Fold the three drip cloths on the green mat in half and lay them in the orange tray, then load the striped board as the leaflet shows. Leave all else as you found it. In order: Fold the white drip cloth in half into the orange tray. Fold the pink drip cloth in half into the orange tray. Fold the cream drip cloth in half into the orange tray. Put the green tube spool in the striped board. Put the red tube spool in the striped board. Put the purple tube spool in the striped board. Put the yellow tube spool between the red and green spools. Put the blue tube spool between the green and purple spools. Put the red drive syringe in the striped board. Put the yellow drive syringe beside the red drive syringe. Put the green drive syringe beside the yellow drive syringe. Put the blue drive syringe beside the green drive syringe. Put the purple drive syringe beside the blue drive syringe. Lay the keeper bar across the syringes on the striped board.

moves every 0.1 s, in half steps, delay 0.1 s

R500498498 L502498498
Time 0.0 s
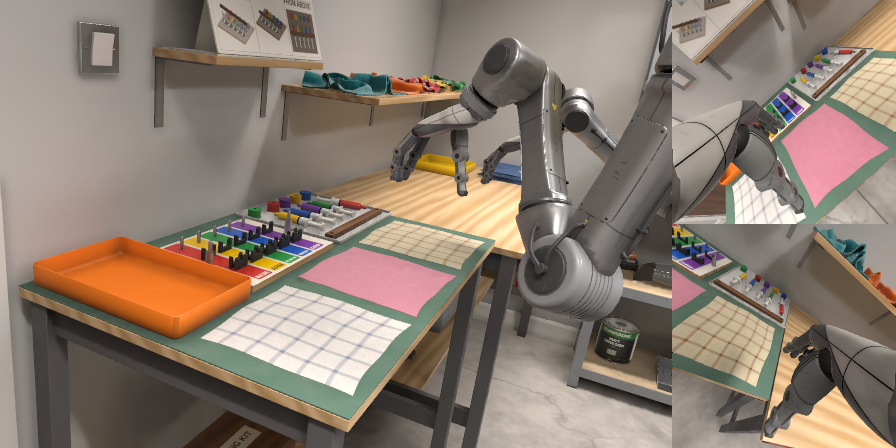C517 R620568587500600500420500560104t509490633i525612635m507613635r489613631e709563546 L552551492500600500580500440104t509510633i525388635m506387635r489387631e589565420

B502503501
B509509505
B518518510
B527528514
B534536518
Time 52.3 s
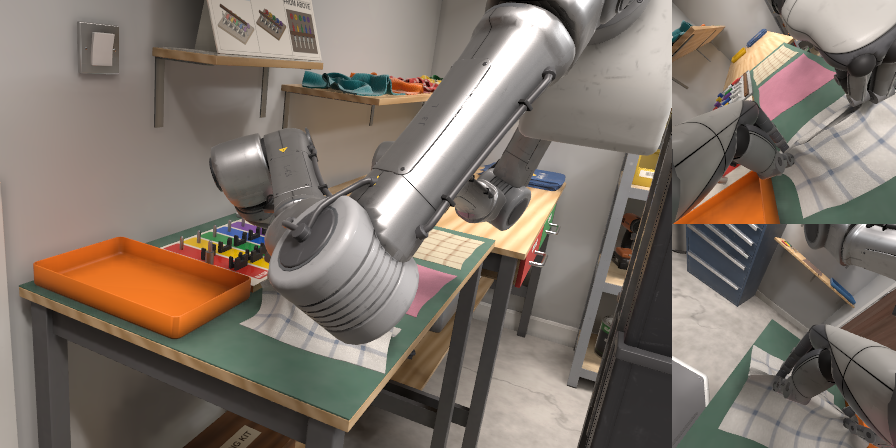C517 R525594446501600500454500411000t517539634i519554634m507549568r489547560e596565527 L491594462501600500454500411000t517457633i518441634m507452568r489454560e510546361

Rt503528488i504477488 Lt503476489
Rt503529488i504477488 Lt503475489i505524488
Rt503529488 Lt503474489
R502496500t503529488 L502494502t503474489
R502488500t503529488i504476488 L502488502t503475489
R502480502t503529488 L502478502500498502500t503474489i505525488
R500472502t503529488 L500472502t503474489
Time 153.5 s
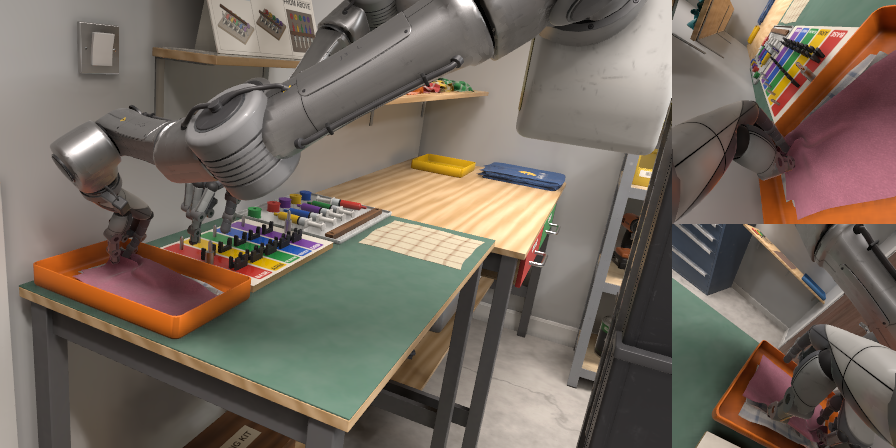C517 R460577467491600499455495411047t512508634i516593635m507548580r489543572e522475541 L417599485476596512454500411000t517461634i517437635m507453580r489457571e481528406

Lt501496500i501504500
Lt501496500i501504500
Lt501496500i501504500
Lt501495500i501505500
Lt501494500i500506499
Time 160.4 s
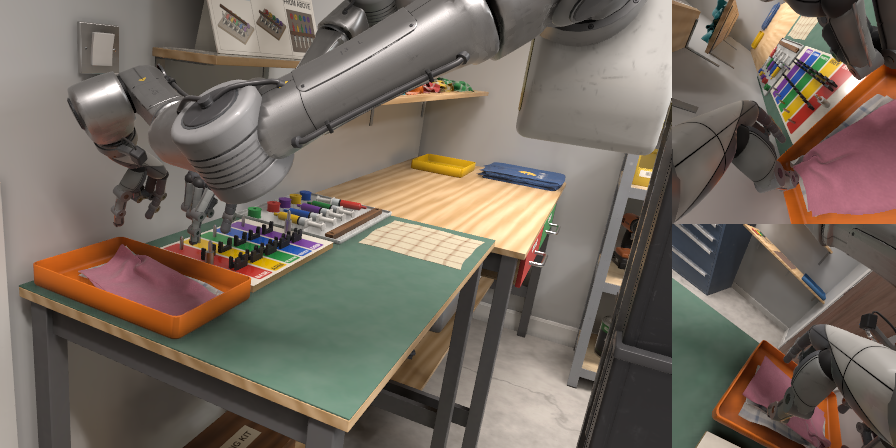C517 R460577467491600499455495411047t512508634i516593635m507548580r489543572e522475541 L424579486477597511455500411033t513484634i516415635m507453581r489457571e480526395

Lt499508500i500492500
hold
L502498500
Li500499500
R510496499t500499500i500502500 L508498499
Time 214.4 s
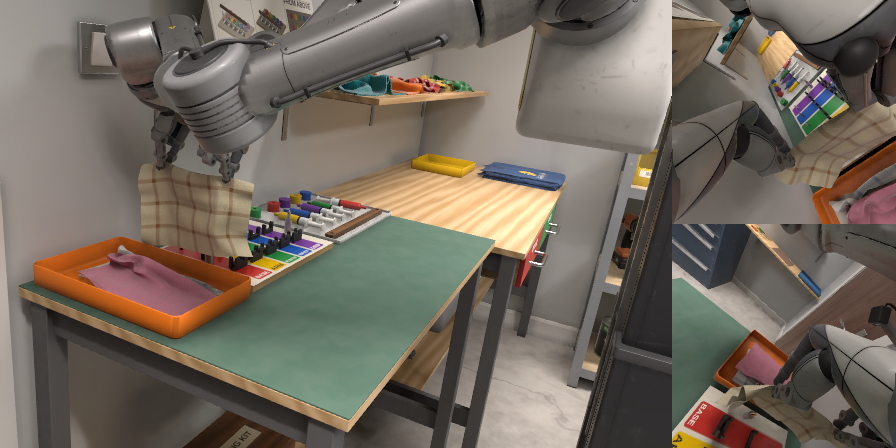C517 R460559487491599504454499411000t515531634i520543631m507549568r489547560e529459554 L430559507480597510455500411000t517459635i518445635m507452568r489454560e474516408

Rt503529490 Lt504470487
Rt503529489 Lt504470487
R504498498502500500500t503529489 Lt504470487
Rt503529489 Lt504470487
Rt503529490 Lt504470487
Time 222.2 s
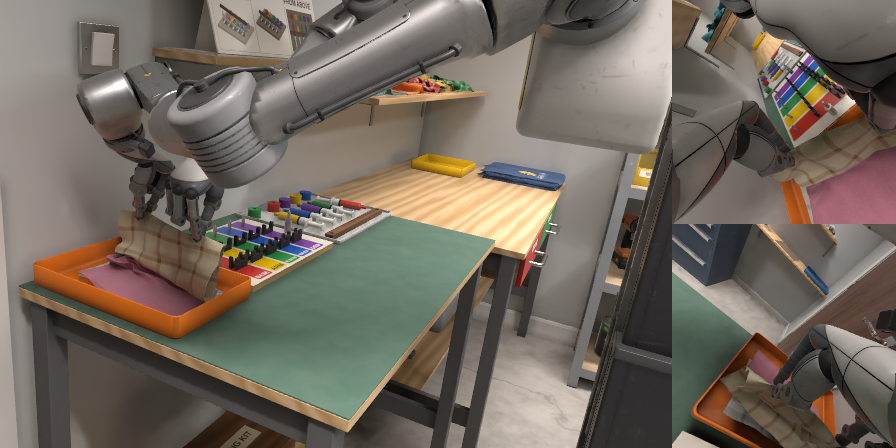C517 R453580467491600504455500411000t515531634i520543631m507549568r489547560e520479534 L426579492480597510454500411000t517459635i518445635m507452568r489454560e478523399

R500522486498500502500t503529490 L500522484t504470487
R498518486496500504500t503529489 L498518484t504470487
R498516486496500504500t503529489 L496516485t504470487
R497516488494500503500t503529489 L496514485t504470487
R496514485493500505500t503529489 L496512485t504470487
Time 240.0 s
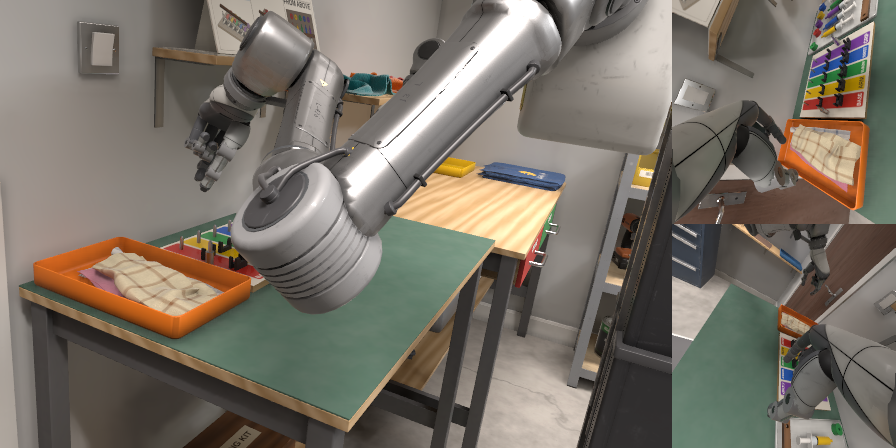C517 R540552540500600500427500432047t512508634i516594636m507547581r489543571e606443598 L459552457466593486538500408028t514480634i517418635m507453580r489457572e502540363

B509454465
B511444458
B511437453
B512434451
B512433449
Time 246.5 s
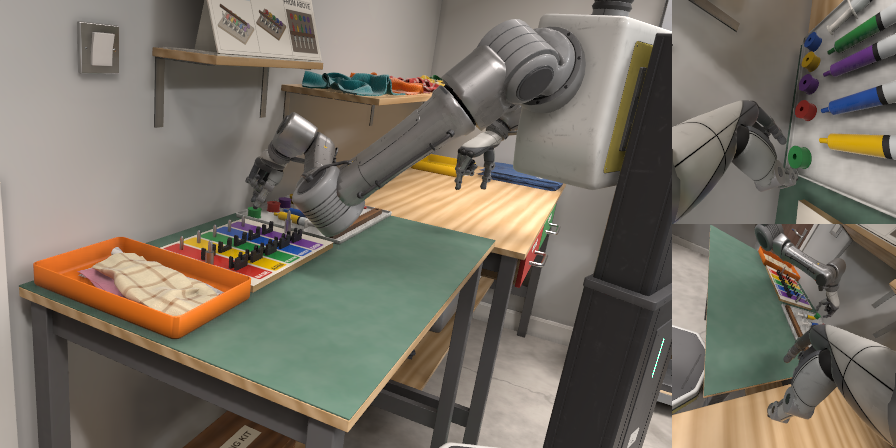C517 R605577617500600500408500461047t512508634i516594636m507547581r489543571e686467649 L464598594464593490529500404025t514478634i517421635m507453580r489456571e508565491

L502510498500496502500m500500501r500500501
L500510498i500499500
L500510498
L500512498
L500512498
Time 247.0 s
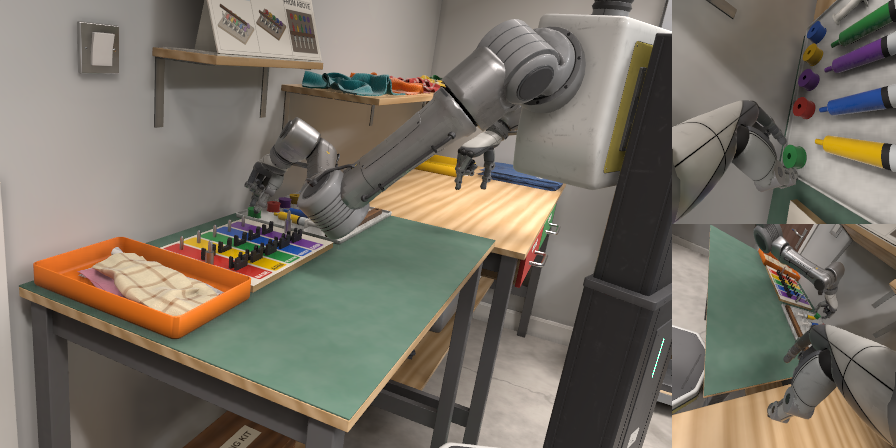C517 R605577617500600500408500461047t512508634i516594636m507547581r489543571e686467649 L464601594464593487534500406026t514478634i516420635m507453580r489456571e510567493

L500512498
L500510496
L502508496
hold
L500502498
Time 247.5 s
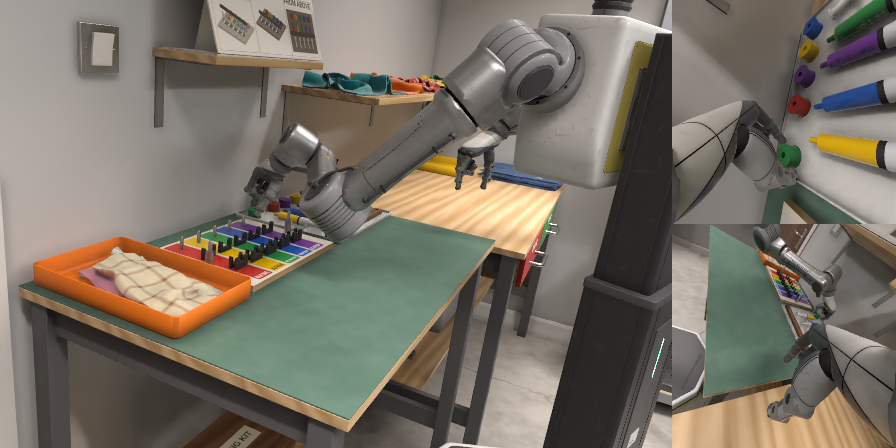C517 R605577617500600500408500461047t512508634i516594636m507547581r489543571e686467649 L464603594464593487534500406025t514478634i516420635m507453580r489456571e511568493

Lt500502501
hold
Lt501498500i500503500
Lt501496500i500504500
Lt501495500i500504500
Li500504500
Lt501496500i500504500
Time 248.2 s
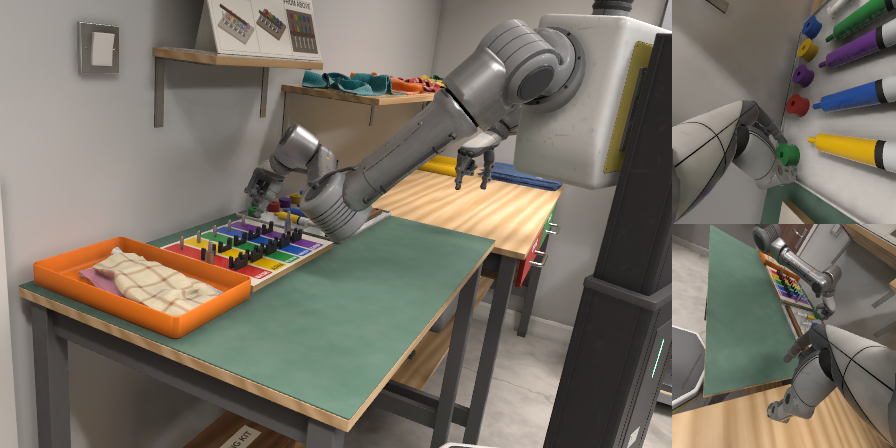C517 R605577617500600500408500461047t512508634i516594636m507547581r489543571e686468649 L464604594464593487534500406020t515474634i517423635m507453580r489456571e511568493

Lt500499500i500501500
Lt500494499i500506499m500500498r500500498
Lt501489497i501511497m500500496r500500497
Lt501486497i502514497r500500497
Lt501486497i502515497m500500497r500500497
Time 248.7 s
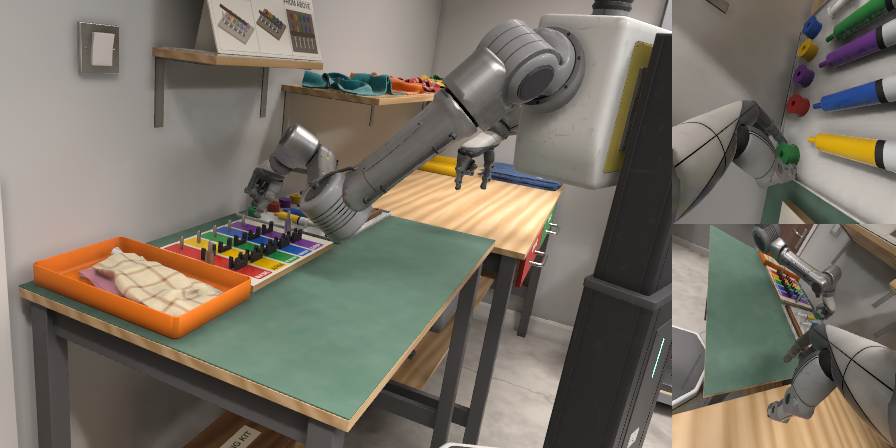C517 R605577617500600500408500461047t512508634i516594636m507547581r489543571e686468649 L464604594464593487534500406017t515472634i516425635m507453578r489456570e511568492

Lt501486497m500500497r500500497
Lt501486497m500500497r500500497
Lt501486496m500500497r500500497
Lt501486496m500500497r500499497
Lt501486496m500500497r500499497
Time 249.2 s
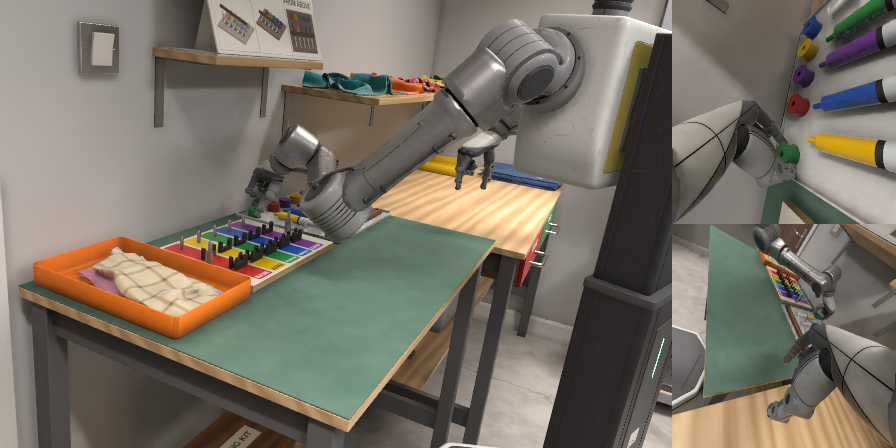C517 R605577617500600500408500461047t512508634i516594636m507547581r489543571e686468649 L464604594464593487534500406016t515472634i517426636m507453573r489456565e511568492

L500490498t501486497m500500497r500499497
L502476498t501487497m500500497r500499498
L502462496t501487497m500499498
L502454496t501486497m500499498r500498499
L502448484t501486497m500499499
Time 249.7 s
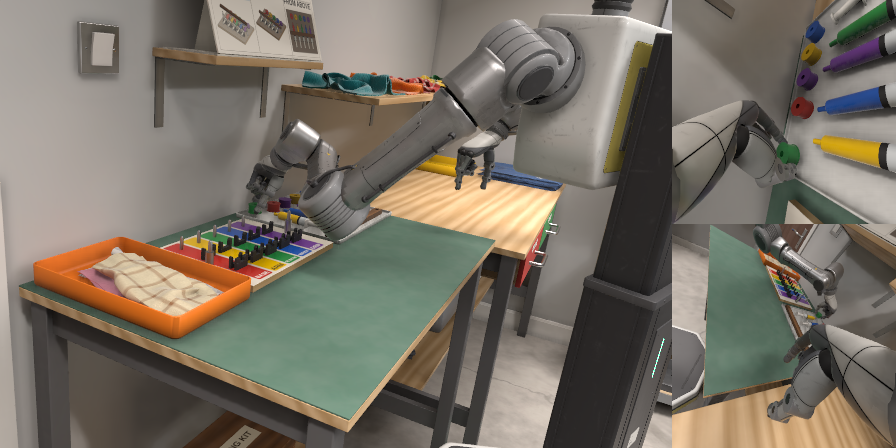C517 R605577617500600500408500461047t512508634i516594636m507547581r489543571e686468649 L464600594464593488534501406017t515472634i517425636m507453569r489455561e510567492

L498444466t501486497m500499499
L494452443t501486496
L488462426t501486496
L485478416t501486496
L479490413t501487497
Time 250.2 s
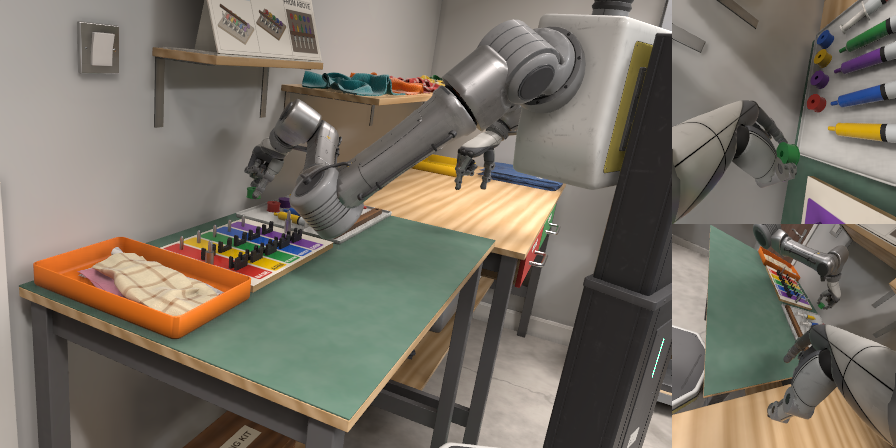C517 R605577617500600500408500461047t512508634i516594636m507547581r489543571e686468649 L463588584464592488534501406017t515471634i517425636m507451567r489453560e507564484

L477498413t501487497
L476498411t501487497
L476498411t501486497
L475500413t501486497
L475500419t501486497
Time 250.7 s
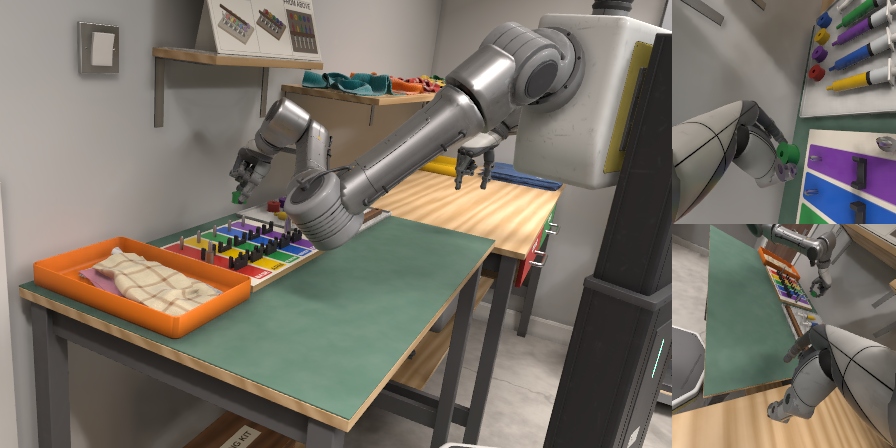C517 R605577617500600500408500461047t512508634i516594636m507547581r489543571e686468649 L457587562464593488534501406017t515472634i517425636m507451567r489453560e506563463

L476500425t501486497
L479504435t501486497
L482510444t501486497
L485514454t501486496
L486512464t500486496
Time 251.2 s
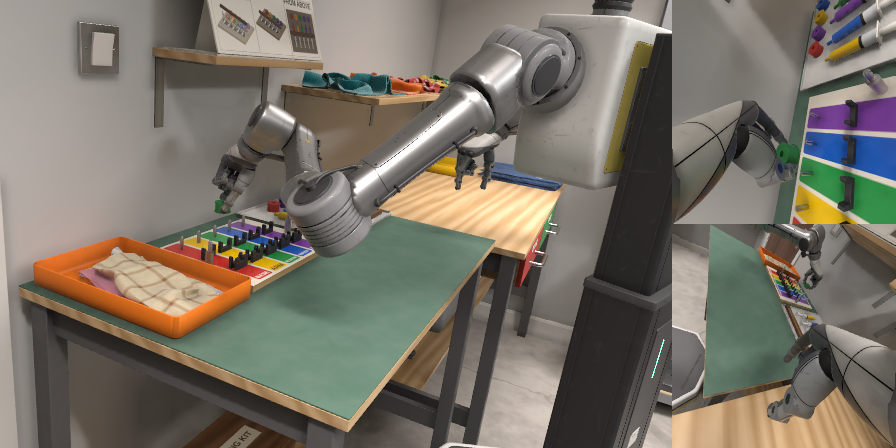C517 R605577617500600500408500461047t512508634i516594636m507547581r489543571e686468649 L451588545464593488534501406017t515472634i517425636m507451567r489453560e508559447

L492508477t500486496
Lt500487497
Lt500487497
Lt500487497
Lt500487497
Lt500487497
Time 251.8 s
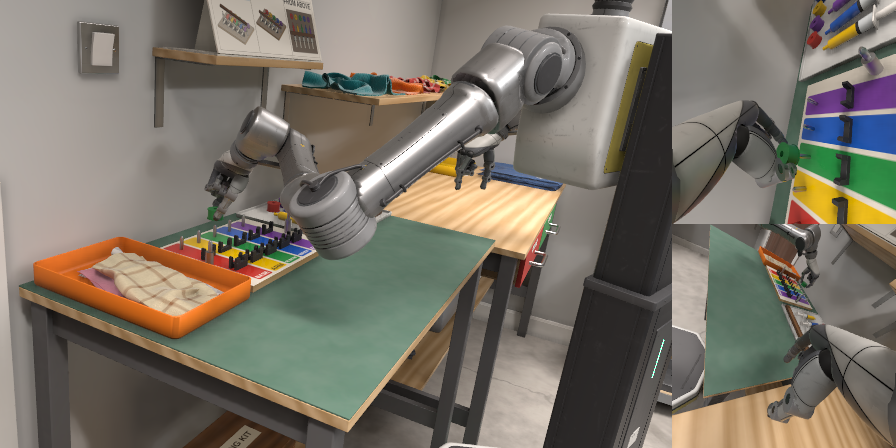C517 R605577617500600500408500461047t512508634i516594636m507547581r489543571e686468649 L449590539464593488534500406017t515472634i517426636m507451567r489453560e509558443

Lt500487497
Lt500486497
L502498500t500486497
Lt500486497
Lt500486497
L502498498t500486497
L502500498t500486496
L502504498t500486496
L500508500t500486496
L500510500t500487497
L502510498t500487497
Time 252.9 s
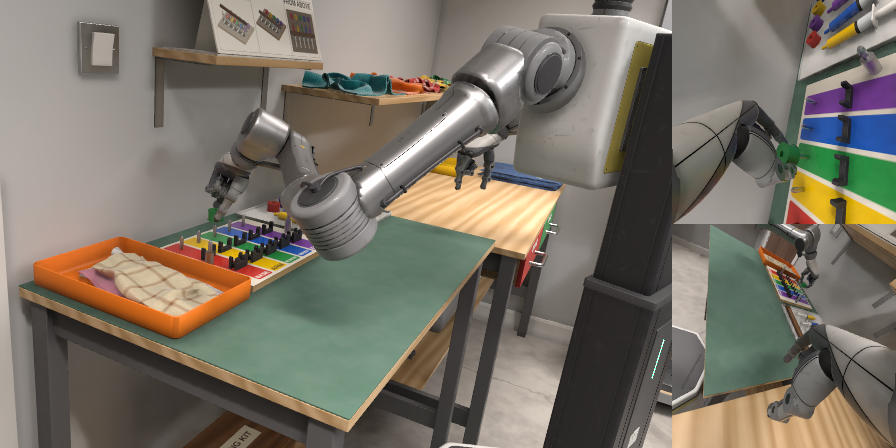C517 R605577617500600500408500461047t512508634i516594636m507547581r489543571e686468649 L449591540464593487534500406017t515471634i517425636m507451567r489453560e509558443

L502510498t500487497
L502510498t500487497
L502510500t500487497
L502510498t500487497
L502510498t500487497
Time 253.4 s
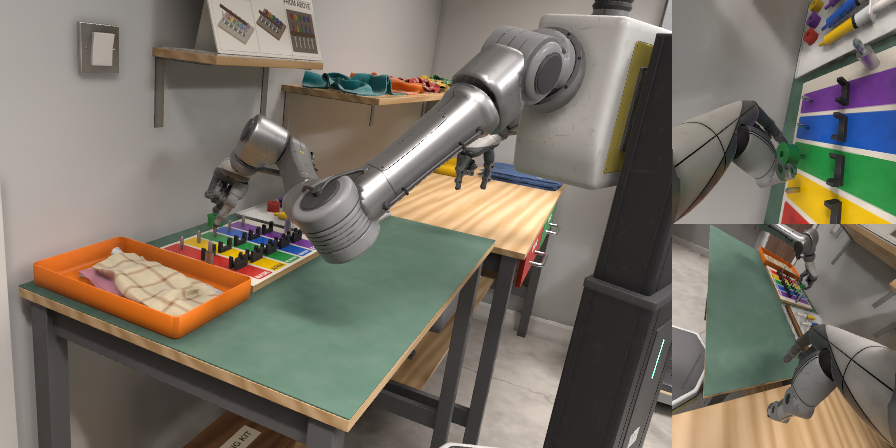C517 R605577617500600500408500461047t512508634i516594636m507547581r489543571e686468649 L449594540464593488534500406017t515472634i517426636m507451567r489453560e510560443

L502510498t500487497
L500510500t500487497
L500510500t500487497
L502510498t500487497
L502510498t500487497
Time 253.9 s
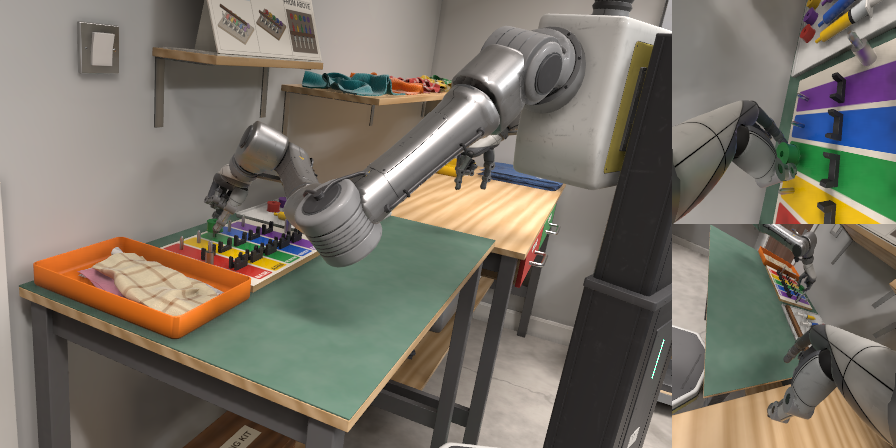C517 R605577617500600500408500461047t512508634i516594636m507547581r489543571e686468649 L449598540464593488534500406017t515472634i517426636m507451567r489453560e511561444

L502508498t500487497
L500508500t500487497
L500508498t500487497
L502506498t500487497
L502502498t500487497
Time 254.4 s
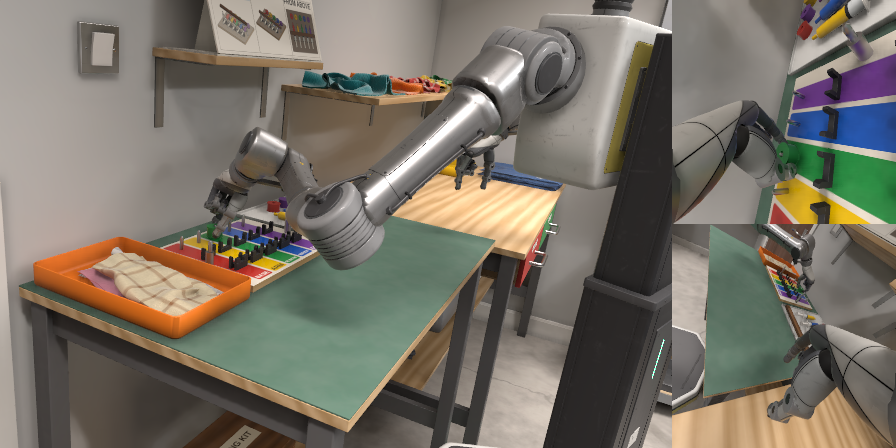C517 R605577617500600500408500461047t512508634i516594636m507547581r489543571e686468649 L449600540464593487534500406017t515472634i517426636m507451567r489453560e512562444

Lt500487497
Lt500487497
Lt500487497
Lt500491498i501510497
Lt500497499i500503499
Lt500501500i500499500
hold
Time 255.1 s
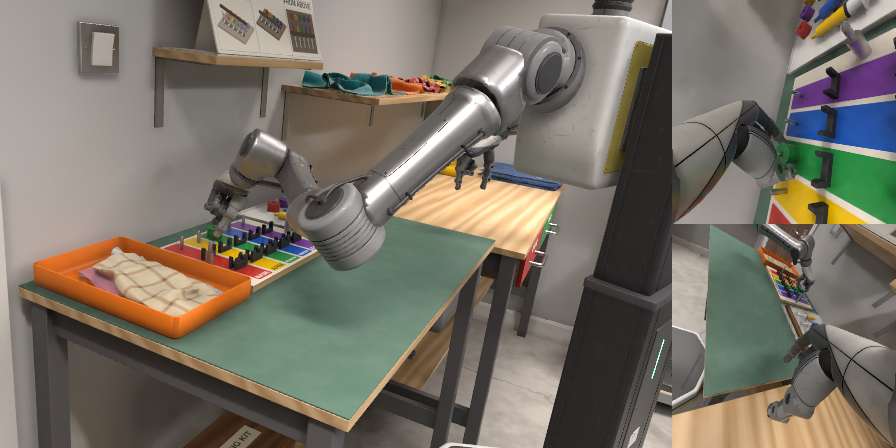C517 R605577617500600500408500461047t512508634i516594636m507547581r489543571e686468649 L449601540464593488534500406018t515472634i517425635m507451567r489453560e513562444

Lt500501500i500499500
Li500499500
Lt499503500i500497500
Lt499506500i500494500m500501504r500502503
Li500496500m500501506r500501505
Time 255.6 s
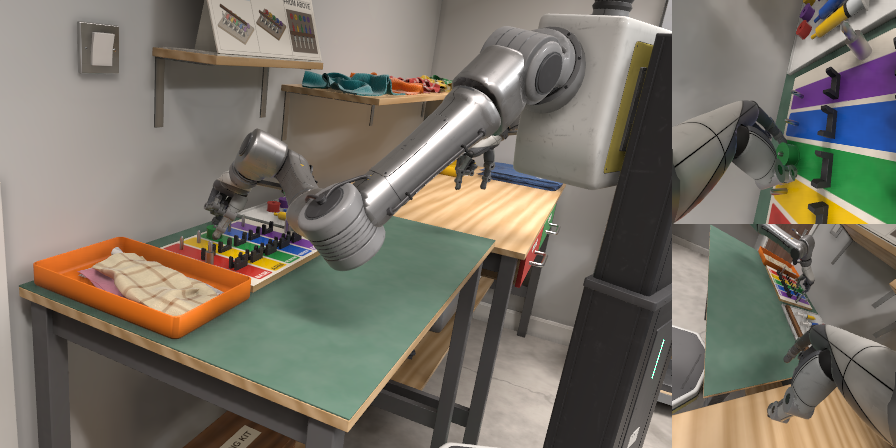C517 R605577617500600500408500461047t512508634i516594636m507547581r489543571e686468649 L449601540464593488534500406023t514475634i516422636m507451568r489453560e513562444

Lm500500506r500501506
Lm500500507r500501506
Lm500500506r500501505
Lm500501505r500502504
hold
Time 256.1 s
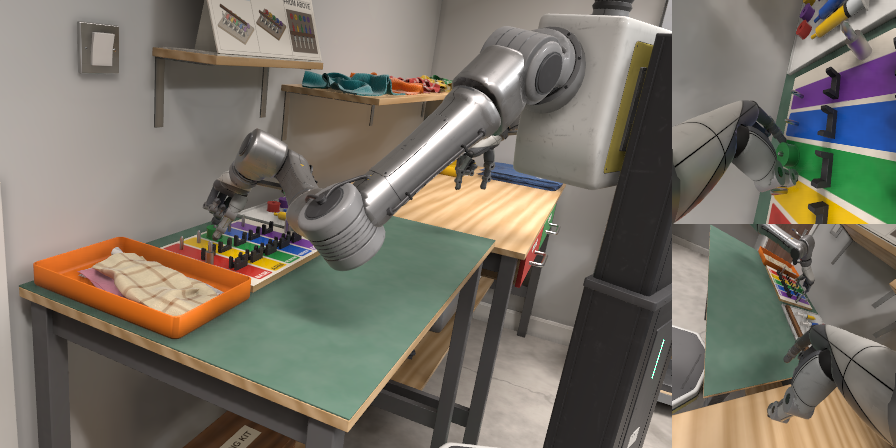C517 R605577617500600500408500461047t512508634i516594636m507547581r489543571e686468649 L449601540464593488534500406028t514480634i516418636m507452578r489456569e513562444

hold
L502486500m500500501
L502472500
L502460498
L502456500
L505454509
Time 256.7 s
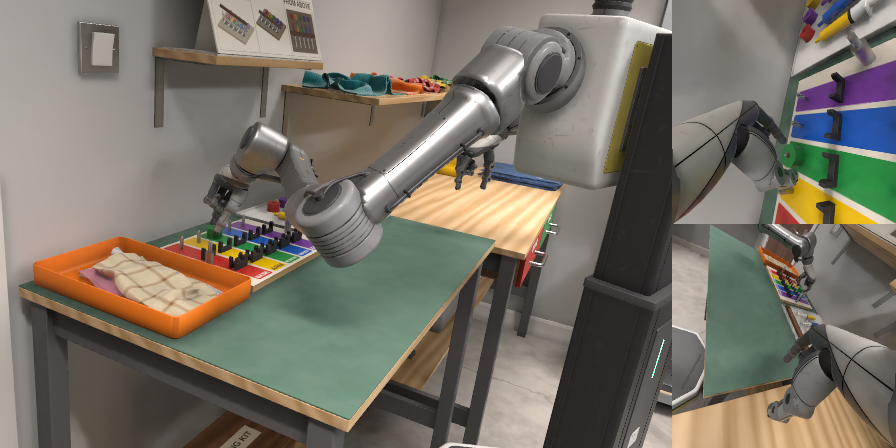C517 R605577617500600500408500461047t512508634i516594636m507547581r489543571e686468649 L449597540464593488534501406028t514480634i516418636m507453580r489457571e511560443

L510458521
L518466542
L524474561
L526486571500502500500
L528494575
